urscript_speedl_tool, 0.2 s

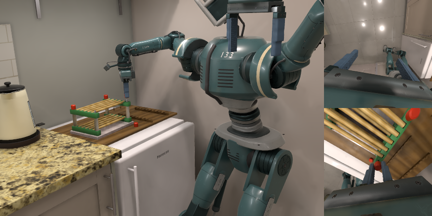R -185 372 1600, 0 100 0, -19 0 98, 20. L 192 81 741, 0 100 0, -56 0 83, 110. Base. Camera 535, -1 27 96, 100 4 0

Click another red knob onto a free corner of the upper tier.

speedl(in_tool([-0.001, 0.003, 0.027, 0.00, 0.00, 0.00]), a=5) # right
rq_move(232) # right
speedl(in_tool([0.000, 0.000, 0.000, 0.00, 0.00, 0.00]), a=5) # left
rq_move(0) # left
set_base([0.000, 0.000, 0.00])
